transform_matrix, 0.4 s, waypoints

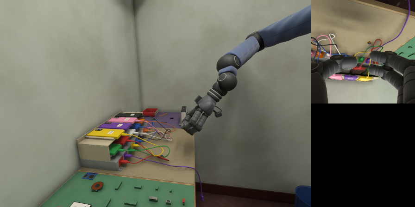R 711 -112 927, 59 29 -75, -45 90 0, 22, tips 0 -23 159, 15 21 160, -15 22 160. Base. Camera 495 499 1200, 49 -84 -23, -87 -49 -5
matrix: -0.672 -0.445 0.591 0.711 -0.335 0.895 0.294 -0.112 -0.660 -0.001 -0.751 0.927; gripper: 0.022; thumb: 0.000 -0.023 0.159; index: 0.015 0.021 0.160; middle: -0.015 0.022 0.160
base: 0.000 0.000 0.000

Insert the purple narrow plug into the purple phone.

matrix: -0.440 -0.484 0.756 0.600 -0.230 0.875 0.426 -0.061 -0.868 0.014 -0.496 0.839; index: 0.015 0.022 0.160
